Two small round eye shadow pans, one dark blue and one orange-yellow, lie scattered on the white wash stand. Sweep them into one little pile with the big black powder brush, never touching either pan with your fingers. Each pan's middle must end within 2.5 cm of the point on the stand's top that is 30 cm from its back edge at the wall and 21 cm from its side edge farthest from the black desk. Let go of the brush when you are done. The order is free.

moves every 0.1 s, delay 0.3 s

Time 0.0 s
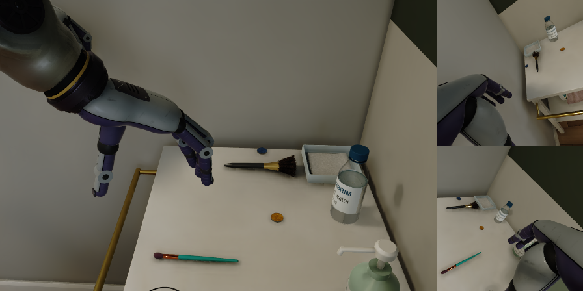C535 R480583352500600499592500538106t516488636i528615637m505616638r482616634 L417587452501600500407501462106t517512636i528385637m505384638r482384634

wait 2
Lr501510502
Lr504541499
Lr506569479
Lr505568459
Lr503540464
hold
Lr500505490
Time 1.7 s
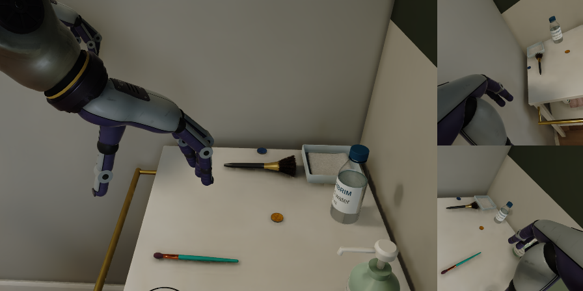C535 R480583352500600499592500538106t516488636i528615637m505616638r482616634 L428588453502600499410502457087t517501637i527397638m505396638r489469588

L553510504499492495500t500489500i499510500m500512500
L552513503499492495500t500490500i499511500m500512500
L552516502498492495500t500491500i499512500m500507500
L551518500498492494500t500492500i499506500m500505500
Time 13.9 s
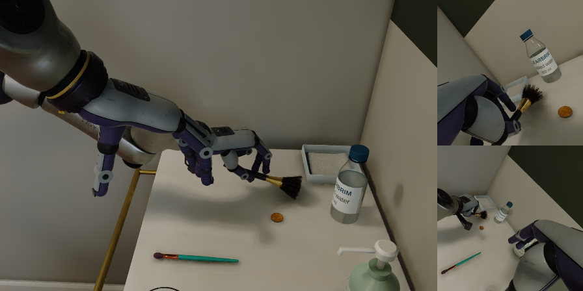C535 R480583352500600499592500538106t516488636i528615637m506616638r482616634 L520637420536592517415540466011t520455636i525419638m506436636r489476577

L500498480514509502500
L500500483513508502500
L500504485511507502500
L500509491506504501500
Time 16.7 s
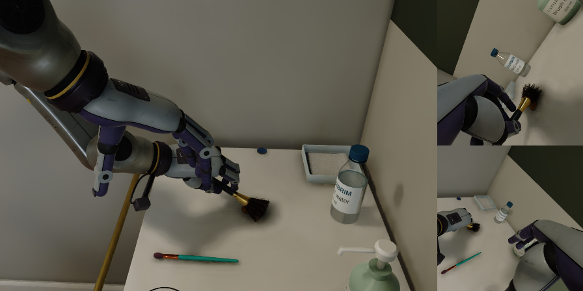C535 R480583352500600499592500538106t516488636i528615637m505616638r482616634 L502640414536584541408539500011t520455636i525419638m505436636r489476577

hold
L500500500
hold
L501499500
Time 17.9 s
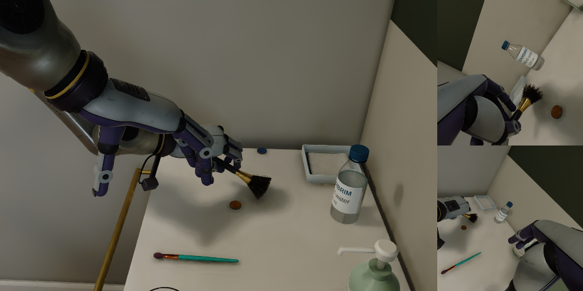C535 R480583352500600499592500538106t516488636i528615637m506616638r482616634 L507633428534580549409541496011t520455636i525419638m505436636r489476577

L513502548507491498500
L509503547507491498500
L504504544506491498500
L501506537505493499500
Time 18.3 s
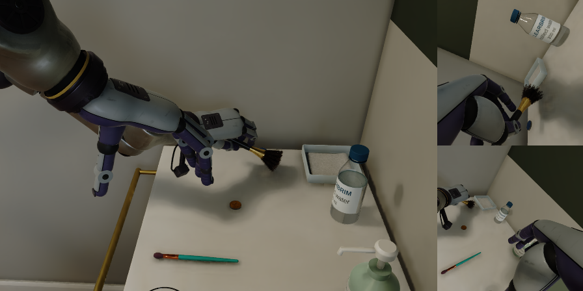C535 R480583352500600499592500538106t516488636i528615637m506616638r482616634 L514633446530575559411544490011t520455636i525419638m506436636r489476577

L499509527504495499500
L499512518503496499500
L499513509
L499513502
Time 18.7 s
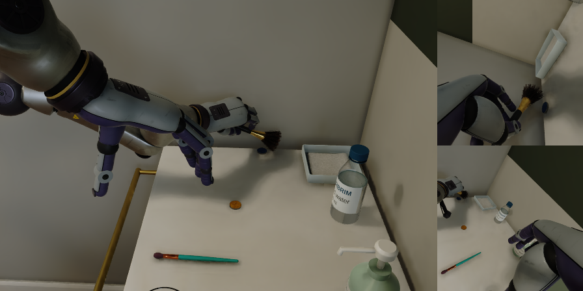C535 R480583352500600499592500538106t516488636i528615637m505616638r482616634 L515635464523570567413546483011t520455636i525419638m506436636r489476577

L500507500
hold
hold
hold
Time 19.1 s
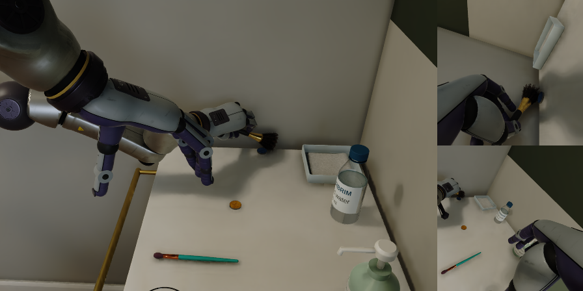C535 R480583352500600499592500538106t516488636i528615637m505616638r482616634 L514641468522569569414547481011t520455636i525419638m505436636r489476577

L497500501
L494500501
L490499496
L488500488
L488499485
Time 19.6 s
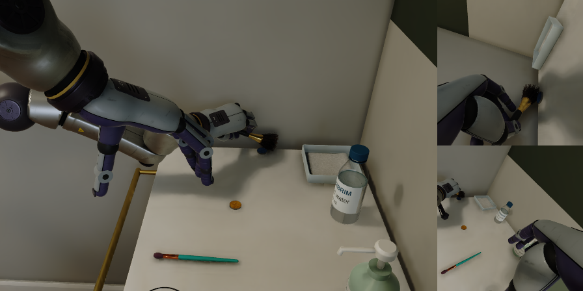C535 R480583352500600499592500538106t516488636i528615637m506616638r482616634 L514641468522569569414547481011t520455636i525419638m506436636r489476577

L489500485
L493500491
hold
hold
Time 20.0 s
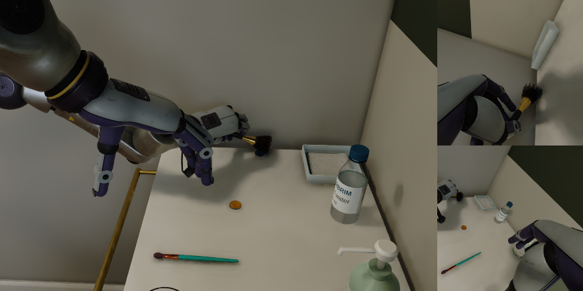C535 R480583352500600499592500538106t516488636i528615637m505616638r482616634 L509640464522568570414547482011t520455636i525419638m506436636r489476577

hold
L497500491
L493500482
L492499479
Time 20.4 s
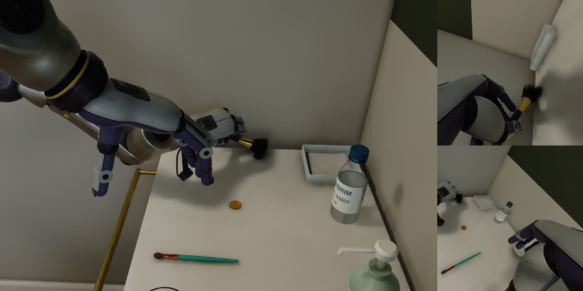C535 R480583352500600499592500538106t516488636i528615637m505616638r482616634 L507640461522568569414547481011t520455636i525419638m505436636r489476577

L493500481
L496500488
hold
hold
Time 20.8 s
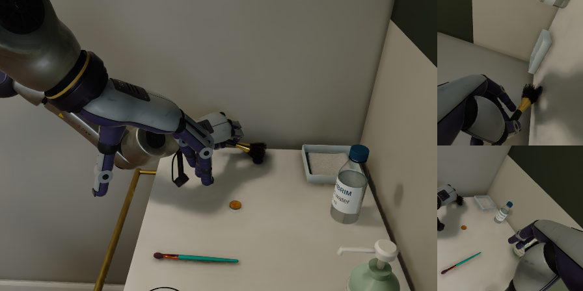C535 R480583352500600499592500538106t516488636i528615637m505616638r482616634 L505640455522568569414547481011t520455636i525419638m505436636r489476577

hold
L504501502
L508500502
L504500496
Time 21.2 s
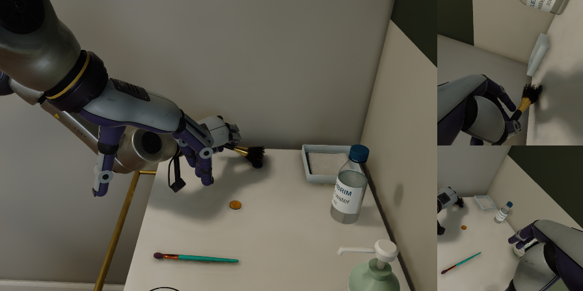C535 R480583352500600499592500538106t516488636i528615637m506616638r482616634 L504640452522569569414547481011t520455636i525419638m505436636r489476577

L498500488
L494500483
L493500482
L493500482
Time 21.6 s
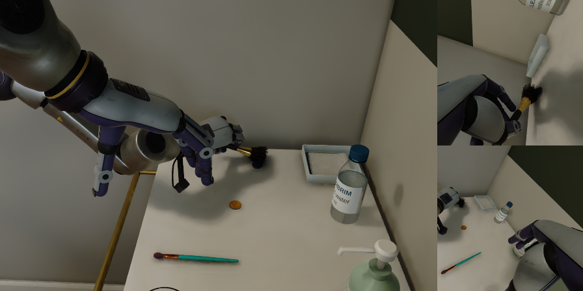C535 R480583352500600499592500538106t516488636i528615637m505616638r482616634 L506641451522569569414547481011t520455636i525419638m505436636r489476577

L495500485
L497500491
hold
hold
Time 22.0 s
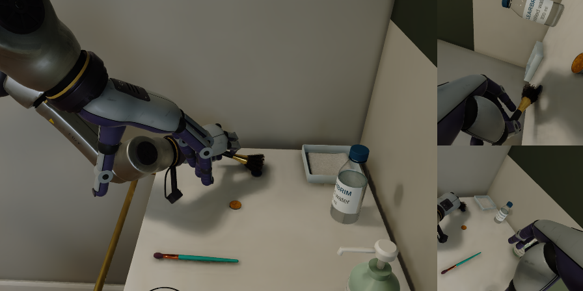C535 R480583352500600499592500538106t516488636i528615637m505616638r482616634 L503641443522568569414547481011t520455636i525419638m506436636r489476577

hold
L504500505
L508500509
L509500504
L508500496
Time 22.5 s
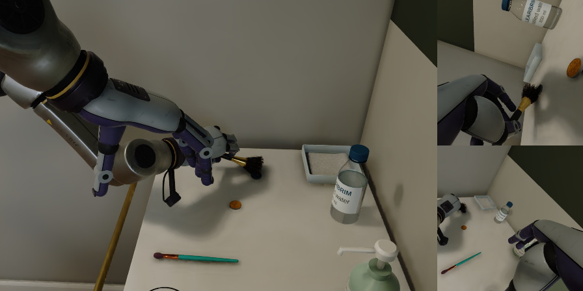C535 R480583352500600499592500538106t516488636i528615637m506616638r482616634 L503641442522569569414547481011t520455636i525419638m505436636r489476577

L502500488
L495499484
L491499481
L491500481
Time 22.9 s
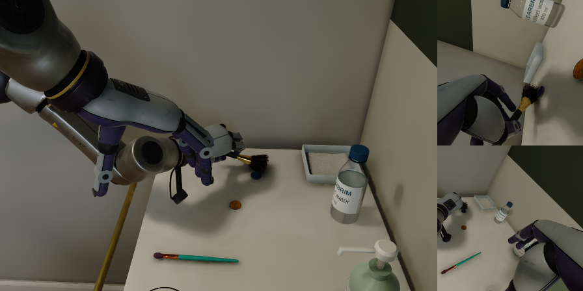C535 R480583352500600499592500538106t516488636i528615637m505616638r482616634 L506641443522569569414547481011t520455636i525419638m506436636r489476577

L491500481
L492500484
L496500490
L499500497
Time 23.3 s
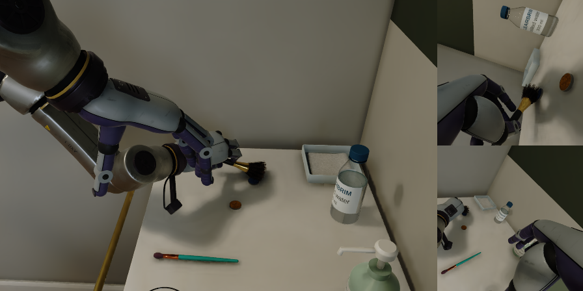C535 R480583352500600499592500538106t516488636i528615637m506616638r482616634 L503640434522569569414547481011t520455636i525419638m505436636r489476577

hold
hold
L507500501
L512500501
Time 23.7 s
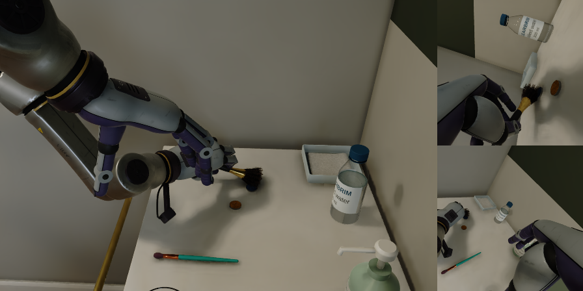C535 R480583352500600499592500538106t516488636i528615637m505616638r482616634 L501640431522569569414547481011t520455636i525419638m506436636r489476577

L504501495
L493500488
L488499484
L487500483
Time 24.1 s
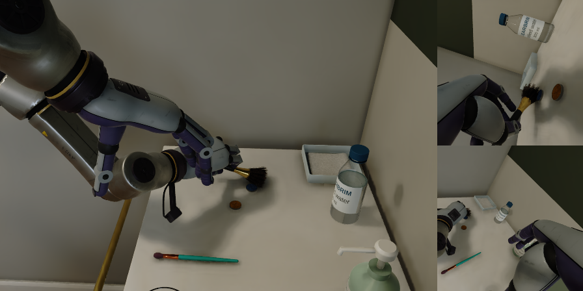C535 R480583352500600499592500538106t516488636i528615637m506616638r482616634 L504641431522569569414547481011t520455636i525419638m505436636r489476577

L488500484
L489500487
L494500492
L498500498
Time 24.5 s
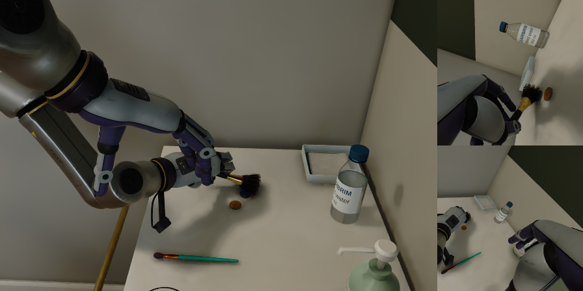C535 R480583352500600499592500538106t516488636i528615637m506616638r482616634 L498640423522569569414547481011t520455636i525419638m506436636r489476577

hold
hold
L503490503
L507481508499500500500
L511481512493499498500
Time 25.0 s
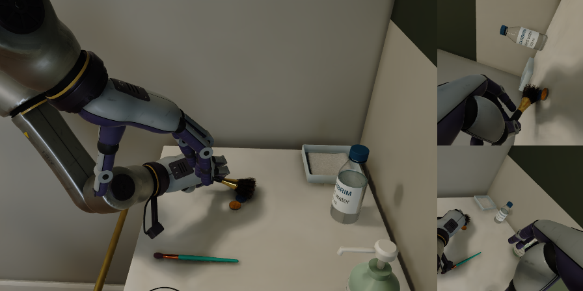C535 R480583352500600499592500538106t516488636i528615637m505616638r482616634 L496640421522569569414547481011t520455636i525419638m506436636r489476577

L514489514487498497500
L515495515484498497500
L515499514483498496500
L514500513483498496500
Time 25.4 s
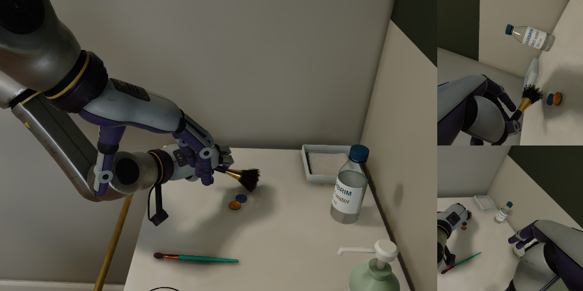C535 R480583352500600499592500538106t516488636i528615637m506616638r482616634 L499635424522571567414547479011t520455636i525419638m506436636r489476577

L513502513484498496500
L513502513483498496500
L513503514483499496500
L512502513484499495500
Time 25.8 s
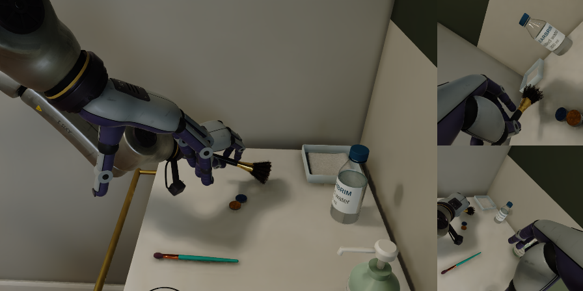C535 R480583352500600499592500538106t516488636i528615637m505616638r482616634 L506634430525586545418543463011t520455636i525419638m505436636r489476577

L511503514483498495500
L511504513483498495500
L511504513484499494500
L510505512484499494500
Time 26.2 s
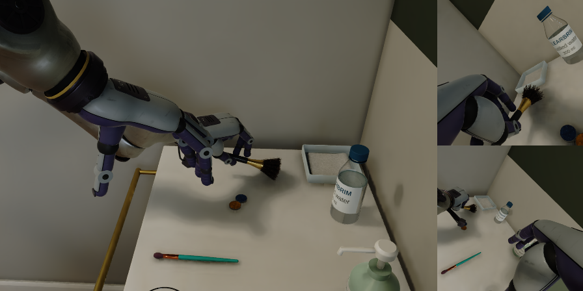C535 R480583352500600499592500538106t516488636i528615637m506616638r482616634 L512636435530593523422537450011t520455636i525419638m505436636r489476577

L510505513483499494500
L509505511484499494500
L508506512484499494500
L508507511485499494500
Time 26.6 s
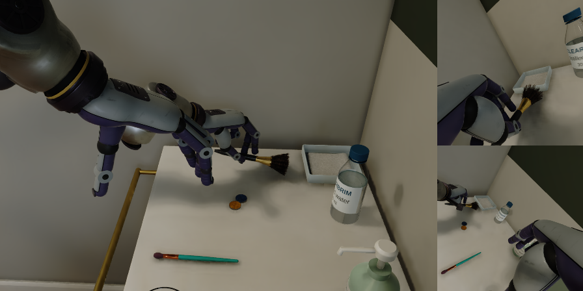C535 R480583352500600499592500538106t516488636i528615637m505616638r482616634 L517638440537593499425530440011t520455636i525419638m505436636r489476577

L507508509487499494500
L504512506492499496500
L502516504496499498500
L502516501498500499500
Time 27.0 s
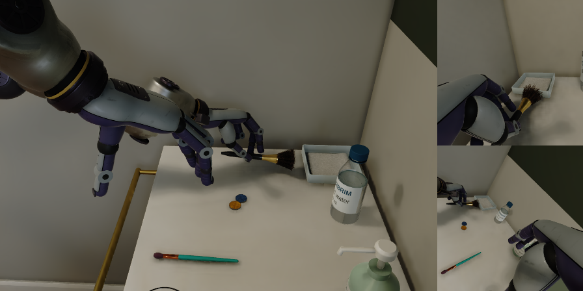C535 R480583352500600499592500538106t516488636i528615637m505616638r482616634 L520640443544588481428522434011t520455636i525419638m506436636r489476577

L501514501
L500507500
hold
hold
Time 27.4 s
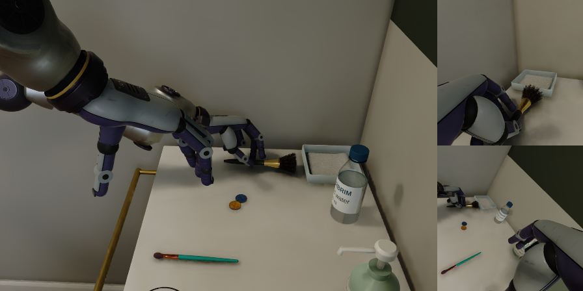C535 R480583352500600499592500538106t516488636i528615637m505616638r482616634 L521647445548584473429519432011t520455636i525419638m505436636r489476577

hold
L500500500t495508500i500496500m500494499
Lt495513499m500493499
Lt497512499m500493499
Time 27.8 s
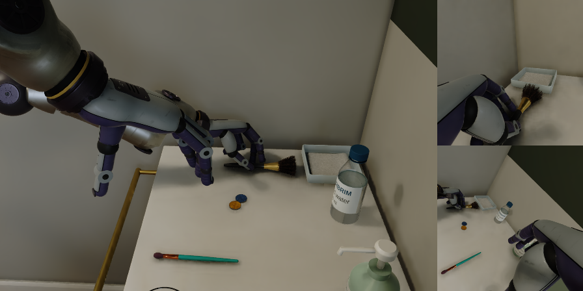C535 R480583352500600499592500538106t516488636i528615637m506616638r482616634 L521648445548584474429519432011t520455636i525419638m505436636r489476577

Lt498513499m500492500
Lt499506501m500495501
Lt500502502
Lt501498503m500500501
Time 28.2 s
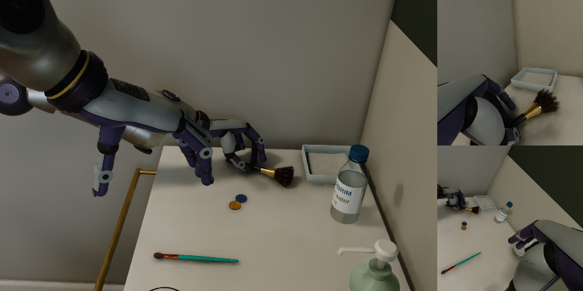C535 R480583352500600499592500538106t516488636i528615637m505616638r482616634 L521648445548584474429519432026t516465635i525416638m506429635r489476577

Lm500501501
Lt501498501
hold
hold
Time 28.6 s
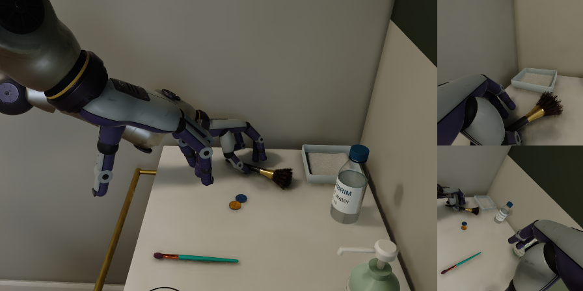C535 R480583352500600499592500538106t516488636i528615637m505616638r482616634 L521647445548584474429519432033t516470637i525416638m505424636r489476577

L501493500t499507499i499507500m500498502r500496509
L500482500t499514499i500502500m500492502
L497472498t500518499i501495500m500487501
L493468497t500517499i501487500m500484500r500497504
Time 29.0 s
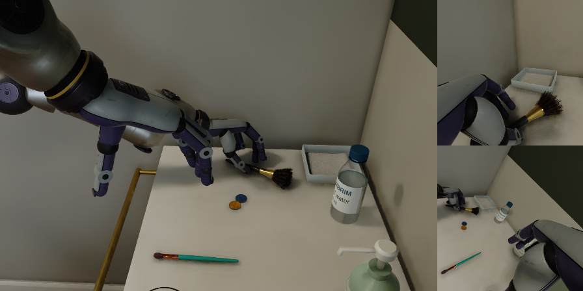C535 R480583352500600499592500538106t516488636i528615637m505616638r482616634 L521647445548584474429519432031t517469638i525417638m506425637r489475579

L485465493500500501500t500517500i502484500m500483500
L478466488500500502500t500517500i502483500m500483500r500498502
L474468486t500517500i502483500m500483500
L475472487t500516498i502484499m500483499
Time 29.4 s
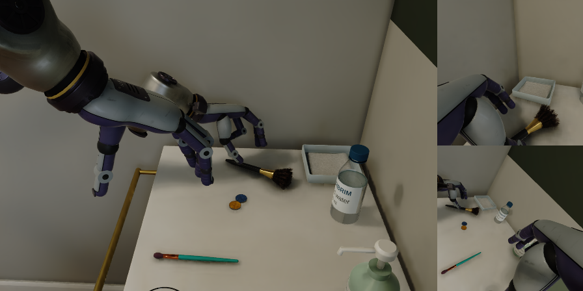C535 R480583352500600499592500538106t516488636i528615637m505616638r482616634 L518633443548584474430519432067t516490637i526407638m506407638r489470587

L480479490499501500500m500488500
L486486492t500506499m500494500
L492494496i500498500
L497498499500500500500
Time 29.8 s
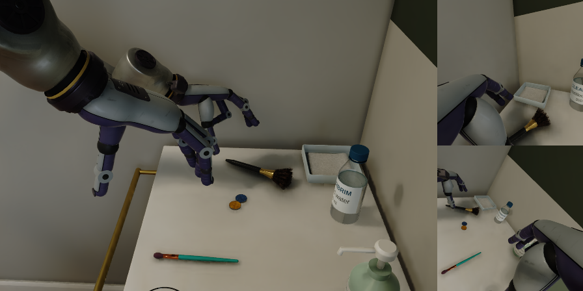C535 R480583352500600499592500538106t516488636i528615637m506616638r482616634 L509622438548584475430519431104t516509636i528388638m505388638r489469588

hold
hold
hold
hold
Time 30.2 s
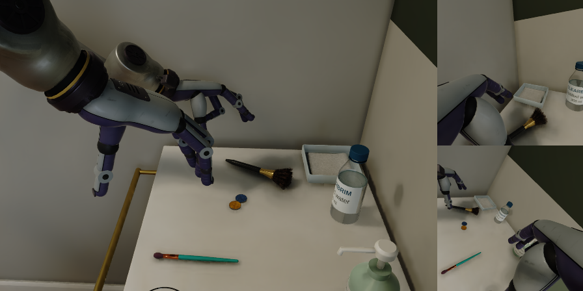C535 R480583352500600499592500538106t516488636i528615637m506616638r482616634 L506619437548584474430519432106t516513635i528385637m505384638r489469588

hold
hold
hold
hold
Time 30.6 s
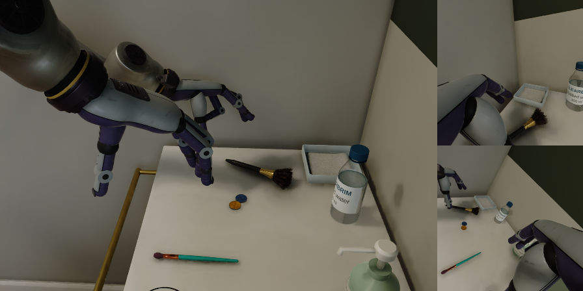C535 R480583352500600499592500538106t516488636i528615637m506616638r482616634 L506619437548584474430519432106t516513636i528385637m505384638r489469588

hold
hold
hold
